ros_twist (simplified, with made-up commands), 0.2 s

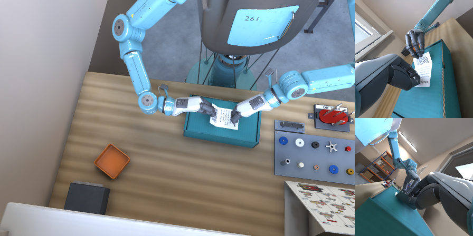R 396 -187 107, 19 76 -62, 13 60 79, 0, tips 16 40 123, 21 51 124, 4 51 124. L 420 -99 93, 9 -25 -96, -33 91 -27, 0, tips 15 -42 123, 21 -51 125, 4 -50 124. Base. Camera 713 -330 969, -33 3 -94, 8 100 0

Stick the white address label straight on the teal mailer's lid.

right_twist: {linear: {x: -0.001, y: 0.001, z: -0.003}, angular: {x: 0.00, y: 0.00, z: 0.00}}
right_gripper: {position: 0.000}
right_thumb: {thumb_x: 0.000, thumb_y: 0.000, thumb_z: 0.000}
right_index: {index_x: 0.000, index_y: 0.000, index_z: 0.000}
right_middle: {middle_x: 0.000, middle_y: 0.000, middle_z: 0.000}
left_twist: {linear: {x: -0.001, y: 0.004, z: -0.005}, angular: {x: 0.00, y: 0.00, z: 0.00}}
left_gripper: {position: 0.000}
left_thumb: {thumb_x: 0.006, thumb_y: -0.053, thumb_z: -0.021}
left_index: {index_x: -0.006, index_y: 0.037, index_z: -0.015}
left_middle: {middle_x: 0.002, middle_y: 0.016, middle_z: -0.008}
cmd_vel: {linear: {x: 0.000, y: 0.000}, angular: {z: 0.00}}
